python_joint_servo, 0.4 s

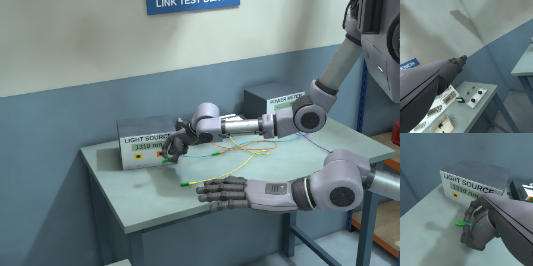R joints 20 3 64 -16 -47 78, 633 -333 57, 39 32 -86, 51 -86 -9, 0, tips 15 36 108, 22 56 109, 5 45 63, -12 43 56, -28 40 52. L joints -31 6 140 12 -40 0, 384 249 226, 51 -15 -85, -85 5 -52, 29, tips 56 -104 74, 30 -143 97, 5 -153 102, -20 -145 97, -44 -122 85. Torso joints 606. Base. Camera 379 1088 789, 9 -91 -40, -100 -9 -3
right.servo_j([0.357, 0.059, 1.118, -0.285, -0.813, 1.362])
right.gripper.move(0.000)
right.move_thumb(0.015, 0.036, 0.108)
right.move_index(0.022, 0.056, 0.109)
right.move_middle(0.005, 0.045, 0.063)
right.move_ring(-0.012, 0.043, 0.056)
right.move_little(-0.028, 0.040, 0.052)
left.servo_j([-0.542, 0.099, 2.447, 0.202, -0.703, -0.006])
left.gripper.move(0.029)
left.move_thumb(0.056, -0.104, 0.074)
left.move_index(0.030, -0.143, 0.097)
left.move_middle(0.005, -0.153, 0.102)
left.move_ring(-0.020, -0.145, 0.097)
left.move_little(-0.044, -0.122, 0.085)
torso.move(0.606)
base.move(0.000, 0.000, 0.000)

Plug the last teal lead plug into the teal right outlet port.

right.servo_j([0.352, 0.058, 1.128, -0.283, -0.818, 1.359])
right.move_thumb(0.016, 0.040, 0.107)
right.move_index(0.022, 0.052, 0.108)
right.move_middle(0.005, 0.044, 0.063)
right.move_ring(-0.012, 0.042, 0.057)
right.move_little(-0.027, 0.040, 0.051)
left.servo_j([-0.543, 0.099, 2.448, 0.202, -0.702, -0.006])
left.move_thumb(0.055, -0.104, 0.074)
